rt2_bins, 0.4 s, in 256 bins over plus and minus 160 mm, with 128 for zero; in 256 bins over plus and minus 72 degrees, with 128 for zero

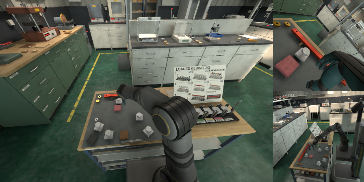R 520 184 99, 0 0 -100, 100 -3 0, 44, tips 13 10 105, 18 68 106, 3 67 106. Base. Camera 23 150 632, 74 -8 -67, -10 -99 0

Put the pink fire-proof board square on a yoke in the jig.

0 131 160 113 128 128 129 80 128 128 128 128 128 128 128 129 128 128 128 128
